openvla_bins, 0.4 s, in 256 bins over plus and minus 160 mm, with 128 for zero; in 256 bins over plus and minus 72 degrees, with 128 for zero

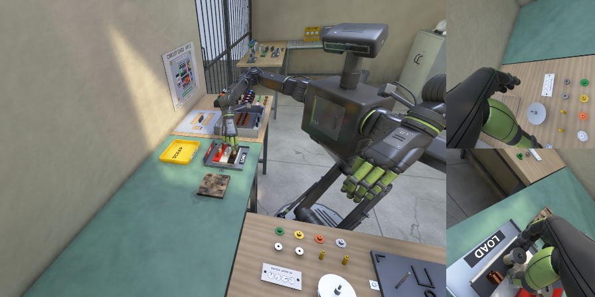R 54 -16 1067, 8 81 58, 5 58 -81, 36, tips 15 21 124, 24 72 125, 7 73 125, -10 40 66, -22 39 60. L 328 75 478, 8 81 58, 93 -27 25, 96, tips 15 12 123, 21 -106 124, 4 -106 125, -13 -107 122, -28 -104 102. Base. Camera 1537, -8 -81 -58

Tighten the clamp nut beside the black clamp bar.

127 129 129 122 65 83 94 128 128 128 128 128 128 128 128 128 128 128 128 128 128 128 128 128 128 128 128 128 255 128 128 128 128 128 128 128 128 128 128 128 128 128 128 128 128 128 128
